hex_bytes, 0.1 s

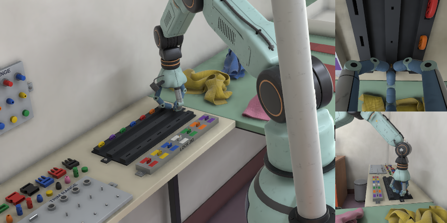R -39 833 1621, 0 100 0, -40 0 92, 12, tips 0 -14 132, 12 7 133, -12 7 133. Base. Camera 855, -3 46 89, 100 7 0

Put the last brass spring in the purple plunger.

801801813800800800E9F800800800800800800800800800800800800
